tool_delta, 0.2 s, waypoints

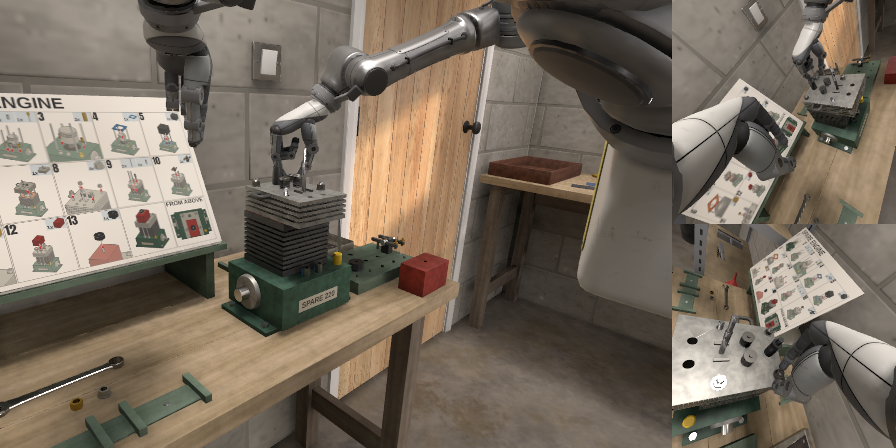R -79 166 873, 0 100 1, -99 1 -17, 8, tips 16 33 134, 17 68 136, 7 47 76, -11 44 68. L -187 70 608, 0 100 0, 20 0 -98, 11, tips 15 -31 134, 16 -70 136, 7 -47 80, -11 -44 71. Base. Camera 422, 2 29 96, 100 -6 0

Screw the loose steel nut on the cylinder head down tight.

R500501500499501485494t501507501i499502500m500500504r500500504 L500500500500500501501t500500500i500499500m500500500r500500500 B500500500
